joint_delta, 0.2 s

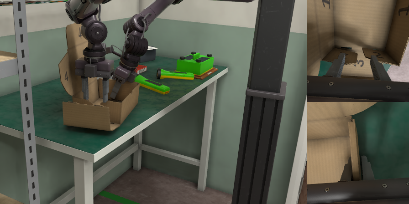R joints 54 19 -103 86 -42 -49 132, 428 -1 26, 38 6 -92, 14 -99 0, 14. L joints 52 50 -82 101 -72 -27 53, 389 209 84, -1 -1 -100, -99 -15 1, 53. Torso joints 856. Base. Camera -151 1157 458, 32 -89 -33, -93 -36 4

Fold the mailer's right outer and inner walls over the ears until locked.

R505504465503564484478510 L487503489501525481489502 T499 B500500500
